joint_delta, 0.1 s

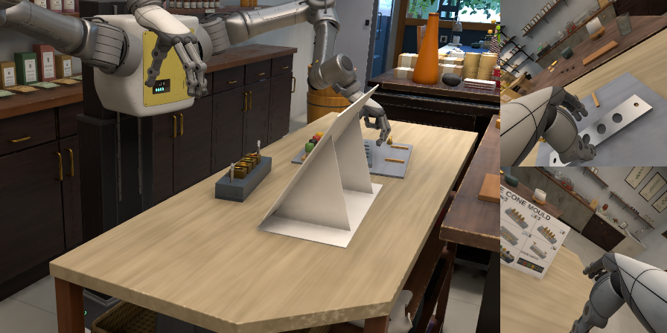R joints 91 103 -74 98 -81 67 -162, 562 -450 1144, 0 0 -100, 100 0 0, 104, tips 9 -10 133, 25 112 135, 6 113 135, -11 113 131. L joints 99 74 -121 124 44 -59 113, 632 325 897, 0 1 -100, -92 -40 0, 53, tips 13 -16 134, 25 -86 136, 7 -85 135, -11 -43 72. Torso joints 650. Base. Camera 1300 -1254 1337, -54 78 -31, 81 58 4

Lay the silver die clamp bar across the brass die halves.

R500501500501500500500500t500500500i500500500m500500500r500500500 L495499500501491500508499t500500500i500500500m501500500r500500500 B500500500
